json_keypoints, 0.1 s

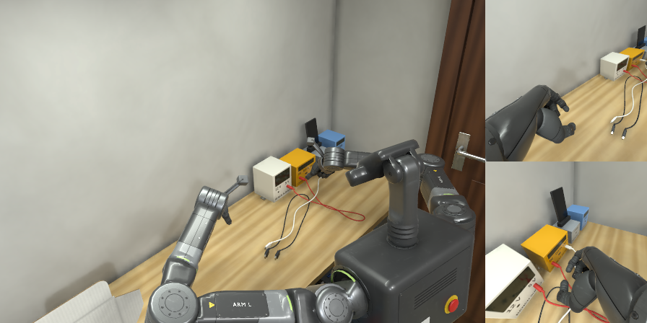R 652 -245 101, 50 34 -80, 44 -89 -10, 8, tips 18 31 106, 18 64 107, 7 43 74, -10 40 66, -21 39 59. L 485 221 232, 8 -38 -92, -100 1 -9, 14, tips 15 -27 124, 16 -68 126, 7 -43 74, -10 -40 66, -21 -39 60. Base. Camera -401 651 1012, 74 -43 -52, -53 -84 -7
{"right": {"points": [591.6, -286.1, 197.1, 645.4, -233.1, 102.8, 657.7, -257.8, 100.0], "thumb": [18.0, 30.5, 106.1], "index": [18.1, 63.5, 107.4], "middle": [6.6, 43.1, 74.1], "ring": [-9.9, 40.5, 66.4], "little": [-21.0, 39.2, 59.1]}, "left": {"points": [475.8, 266.1, 342.5, 468.0, 221.1, 230.2, 501.9, 220.7, 233.2], "thumb": [15.3, -26.6, 123.9], "index": [15.6, -67.7, 125.9], "middle": [6.6, -43.4, 74.0], "ring": [-9.8, -40.1, 66.3], "little": [-21.1, -38.8, 59.7]}, "base": [0.0, 0.0, 0.000]}

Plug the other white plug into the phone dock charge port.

{"right": {"points": [574.6, -244.5, 202.2, 616.8, -186.0, 105.3, 632.9, -208.5, 102.7], "thumb": [18.2, 30.6, 105.6], "middle": [5.7, 43.4, 73.4], "ring": [-10.0, 40.2, 65.9], "little": [-21.6, 39.3, 58.8]}, "left": {"points": [475.8, 266.0, 342.3, 468.0, 221.1, 230.0, 502.0, 220.7, 233.0], "thumb": [15.2, -26.4, 123.9], "index": [14.7, -68.4, 125.9], "middle": [6.5, -44.2, 74.1], "ring": [-9.8, -40.1, 65.7], "little": [-20.9, -38.7, 59.8]}}
